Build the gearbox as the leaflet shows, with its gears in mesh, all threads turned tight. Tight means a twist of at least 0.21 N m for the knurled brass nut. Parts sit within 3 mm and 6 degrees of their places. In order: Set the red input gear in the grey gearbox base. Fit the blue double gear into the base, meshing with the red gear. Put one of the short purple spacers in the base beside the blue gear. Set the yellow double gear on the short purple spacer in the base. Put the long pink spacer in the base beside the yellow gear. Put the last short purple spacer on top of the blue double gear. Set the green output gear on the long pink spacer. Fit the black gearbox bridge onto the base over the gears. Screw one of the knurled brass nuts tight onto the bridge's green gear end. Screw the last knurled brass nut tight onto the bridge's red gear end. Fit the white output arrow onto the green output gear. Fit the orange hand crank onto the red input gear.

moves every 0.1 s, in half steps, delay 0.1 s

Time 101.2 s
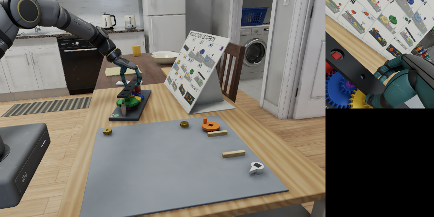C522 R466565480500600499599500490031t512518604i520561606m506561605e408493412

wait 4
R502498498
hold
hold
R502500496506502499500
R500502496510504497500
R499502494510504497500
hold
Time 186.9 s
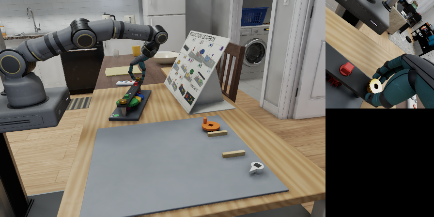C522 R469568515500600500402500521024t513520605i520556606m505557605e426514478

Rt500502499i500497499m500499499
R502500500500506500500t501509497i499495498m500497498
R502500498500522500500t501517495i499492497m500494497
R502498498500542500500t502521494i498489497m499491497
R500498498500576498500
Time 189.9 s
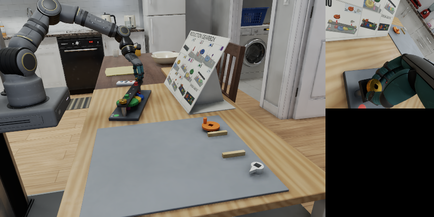C522 R470568515500600501534500406020t513522604i520554606m504555605e389498516

R500498500500634502500
R500498498500622502500
R500498498500582502500
hold
hold
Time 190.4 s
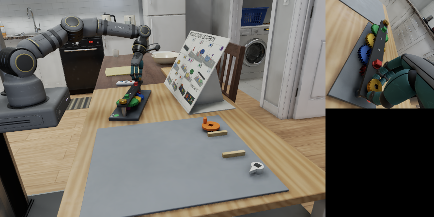C522 R470568515500600500453500412020t512522604i520555606m504555605e407513512

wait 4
R500496500
hold
hold
R498496500500498500500t502517495i498490497
R498494500500494500500t501508499i499495499m500497499
R500492500500484500500t500499500i500501500m500501500
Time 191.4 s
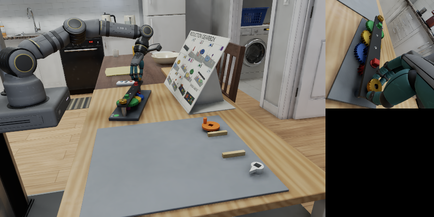C522 R470568515500600500452500412020t512522604i520555606m504555605e407513512

R500490500500468500500t500499500
R500492500500442500500t500498500i500501500m500501500
R500494498500416500500t500498500i500501500m500502500
R500496498500390500500t500496500i500503500m500503500
R500498498500372500500t500496500i500506499m500506500
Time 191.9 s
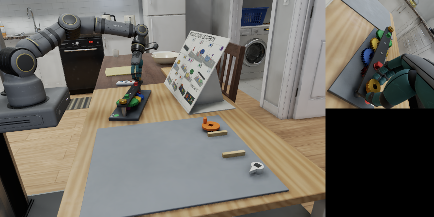C522 R470567515500600500486500401026t513520605i520558606m504558606e396504516

R498498498500362500500i500505499m501504499
R498500498500358500500
R498500498498358500500m501500500
R498502498500356500500
R498502500500356500500i500499500
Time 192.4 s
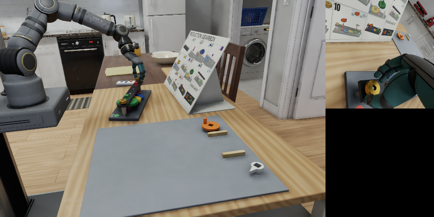C522 R470567515499600500582501443034t512516605i520563605m505563605e380485506

R498502500502360500500
R498500500502382498500
R500496498502404498500e530468402
R502494498502422498500
R502494498502428498500
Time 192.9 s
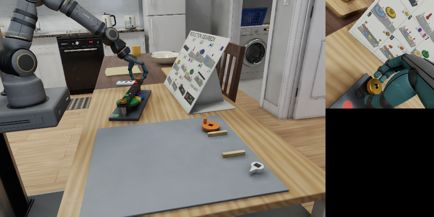C522 R469568515499600499598501518034t512516605i520562605m505562605e385475484

R504494498502428498500e539498421
R502494498502424500500
R502496500502420500500
R504496502504410500500
R504496502504390500500e564532444
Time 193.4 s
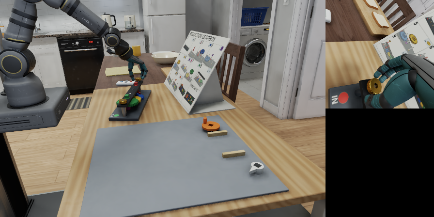C522 R469568515499600498575502567034t512516605i520562605m505562605e394476469

R504494502504372502500
R502496500504362502500
R502498498504358502500
R502500496502358502500
R502500496502358502500
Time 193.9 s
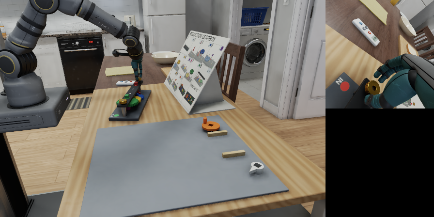C522 R469567515501600499490501599034t512516605i520562605m505562605e411488463

R500500496500360502500
R500502496500360502500
R500502496498360500500
R500500498498380502500
R500500498498424502500
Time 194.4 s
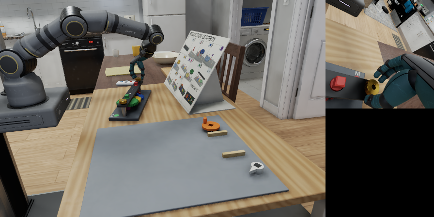C522 R470567515501600501406501535034t512516605i520562605m505562605e425510476

R498500498498464502500
hold
hold
hold
hold
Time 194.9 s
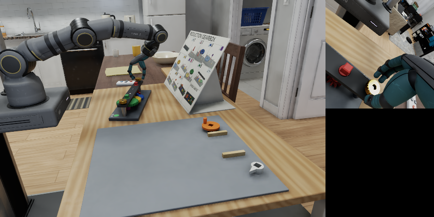C522 R469567515500600500402500520034t512516605i520562605m505562605e426513479

hold
R502502498500502500500t500506500i500496500m500495500
R502506498
R502506498500504500500i500496500m500494500
Rt500505500i500496500m500494500
R500500500500504500500t500500499i500496500m500494500
Ri500496500m500500499
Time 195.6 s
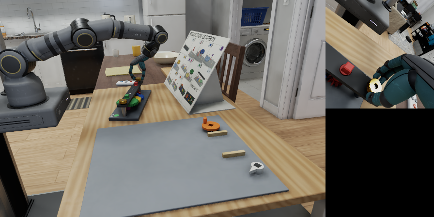C522 R470568515500600500402500521023t512521605i520557605m506556606e426514479

R500500498500504500500t501507498i499498499m500496498
R500500498500506500500t501516497i499496499m499493497
R500500498500522500500
R500500500500542500500i499495499
R500500500500576500500
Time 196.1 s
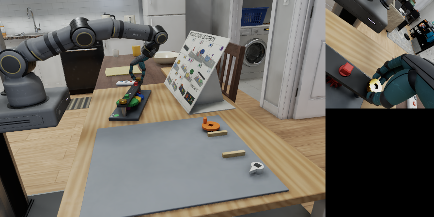C522 R470568515500600500404500529021t512522605i520557605m505556605e425511476

R500498500502606500500t502514496i499494498
R500498500502626500500
R500498498502634500500
R500498498500636500500
R500500498500636500500t501517495m500493497
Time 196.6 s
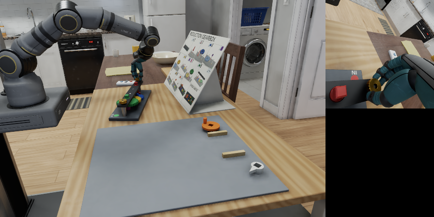C522 R470568515500600500455500589021t513522605i520556605m505555605e415493463

R500500500500636500500t501518494i499493498m500492497
R500500500500636500500t502519494
R500500500500636498500
R500500498500632498500
R500500498500614498500
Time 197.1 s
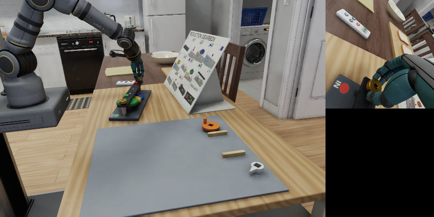C522 R470568515499600499551501586020t512522604i520556605m505555605e397478466

R500498500502592498500
R500498500500576498500
R500500500500568498500
R500500502500568500500e460502581
R500500502500570500500
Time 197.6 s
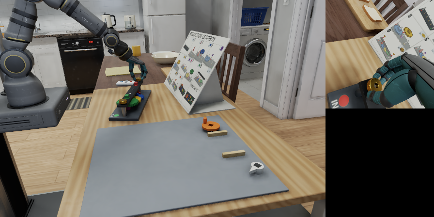C522 R469568515499600500593501537020t513523604i520557605m505556605e387475481

R502498500498570500500i499491498m500490496e462516583
R502498500496578498500
R502498500496596498500
R502498500496616498500e474560616
R502496500496630498500
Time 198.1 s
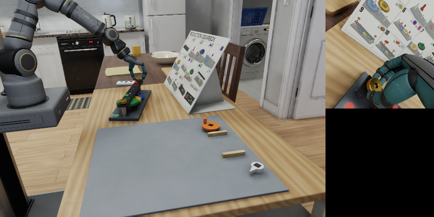C522 R469568515499600502598502478020t513523604i521557605m505556605e379481501

R502496500496636498500
R502498500496636498500
R502498500496636500500
R500498500498636500500
R500498500498636500500
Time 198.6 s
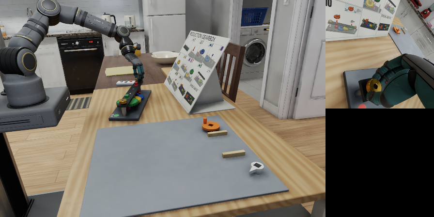C522 R470568515500600501535501406020t512522604i520555605m505555605e388499517

R500498500498636502500
R500498500498622502500
R500498498498582504500
hold
R500498498500512502500
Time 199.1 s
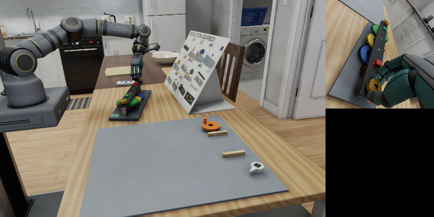C522 R470568515501600500453500412020t511523604i520556605m505555605e406513513

hold
Rt502515495i498494498m500493497
Rt502511497i499496499m500494498
Rt501505499i500498499m500497499
R500498498500496500500t500500501i501500500m499500500
R500496498500486500500t500499500i500501500m500501500
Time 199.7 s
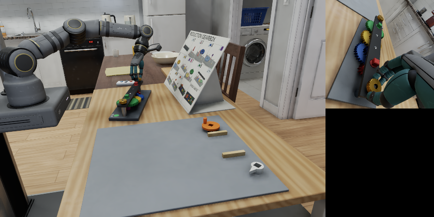C522 R470568515500600500452500412022t512521605i521557605m505556605e407513513

R500492500500474500500t500499500i500502500m500502500
R500492500500450500500t500498499i500502500m500502500
R500496498500424500500t500497500i500504500m500504500
R500498498500398500500t500496500i500504500m500505500
R500498498500378500500t501497500
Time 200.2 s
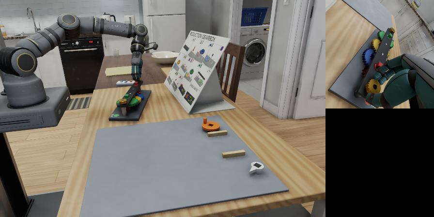C522 R470567515500600500490500400030t512518605i521561605m505561606e397506516

R500498498500366500500m501502500
R498498498498360500500t501499500
R498500498498358500500
R498500500500356500500i499500500
R498502500500356500500
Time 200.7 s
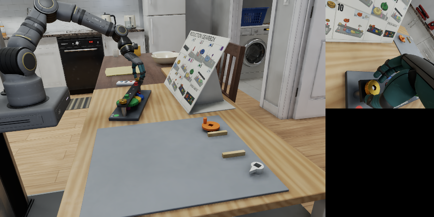C522 R470567515499600500579501438033t512516604i520562605m506563606e380486509

R498502500502358500500
R498500500502376500500
R500496498502398498500e533462391
R502494498502418498500
R504494498502428498500
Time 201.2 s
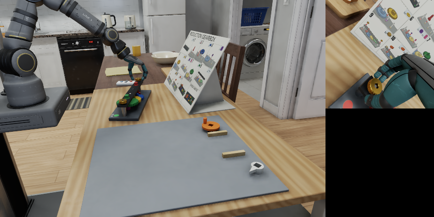C522 R469568515499600499598502520033t512516605i520562605m506563606e384475486

R504494498502430498500e538494417
R504494498502426500500
R504494500504424500500e542508430
R504494500504418500500
R504494502504400500500
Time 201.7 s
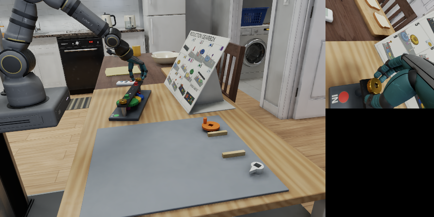C522 R469568515500600498573502568033t512516605i520562605m506563606e393475471

R504494502504380502500
R504494500504366502500
R504496498504360502500
R502498498502360502500
R502500496502358502500
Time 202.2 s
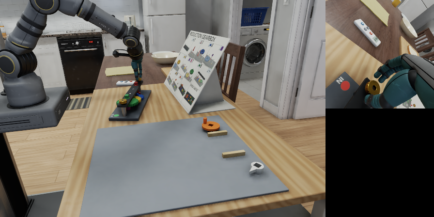C522 R469567515501600499488501599033t512516605i520562605m506563606e410487463

R502500496500358502500
R502500496500360502500
R502500496498360502500
R500500496498368502500
R500500496498406502500
